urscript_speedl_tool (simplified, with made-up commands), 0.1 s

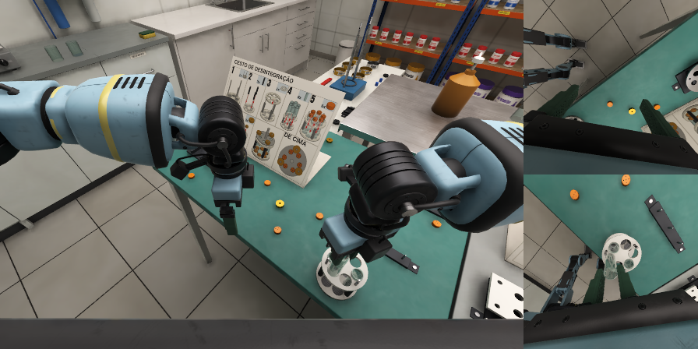R 152 410 177, 0 100 0, 94 0 35, 23. L -59 410 289, 1 100 0, 1 0 100, 110. Base. Head 0 47. Camera 560, 0 73 68, 100 0 0

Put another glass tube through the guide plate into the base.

right: speedl(in_tool([0.000, 0.000, 0.083, 0.00, 0.00, 0.00]), a=5)
right: rq_move(254)
left: speedl(in_tool([0.000, 0.000, 0.000, 0.00, 0.00, 0.00]), a=5)
left: rq_move(0)
set_base([0.000, 0.000, 0.00])
set_head([0.00, 0.00])
